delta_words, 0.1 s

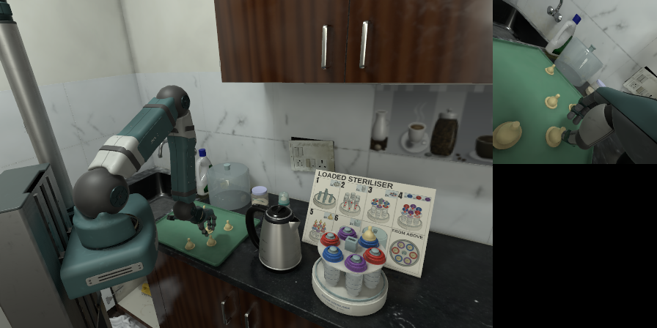R -200 678 962, 6 99 14, 39 -15 91, 21, tips 15 29 125, 24 65 126, 7 65 126. Base. Camera 752, -3 38 92, 100 7 0

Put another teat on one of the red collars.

R down 8 tipaway 0t500500500i500500500m500500500 B500500500
